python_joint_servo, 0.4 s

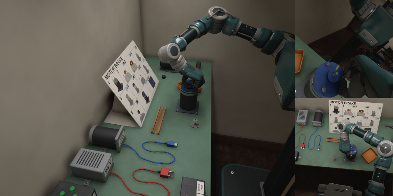R joints 108 15 -112 80 142 -104 -129, 442 -10 139, -7 -2 -100, -99 -14 7, 6, tips 14 32 106, 19 59 108, 7 45 64, -10 43 57, -22 41 51. Torso joints 616. Base. Camera 423 813 682, 23 -77 -59, -96 -26 -4
arm.servo_j([1.889, 0.263, -1.957, 1.403, 2.482, -1.809, -2.243])
arm.gripper.move(0.006)
arm.move_thumb(0.014, 0.032, 0.106)
arm.move_index(0.019, 0.059, 0.108)
arm.move_middle(0.007, 0.045, 0.064)
arm.move_ring(-0.010, 0.043, 0.057)
arm.move_little(-0.022, 0.041, 0.051)
torso.move(0.616)
base.move(0.000, 0.000, 0.000)

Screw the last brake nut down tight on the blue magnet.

arm.servo_j([1.887, 0.193, -1.928, 1.421, 2.332, -1.941, -2.516])
arm.move_thumb(0.017, 0.033, 0.107)
arm.move_index(0.018, 0.062, 0.108)
arm.move_middle(0.006, 0.044, 0.072)
arm.move_ring(-0.010, 0.040, 0.066)
arm.move_little(-0.022, 0.039, 0.056)
base.move(0.000, 0.000, -0.001)
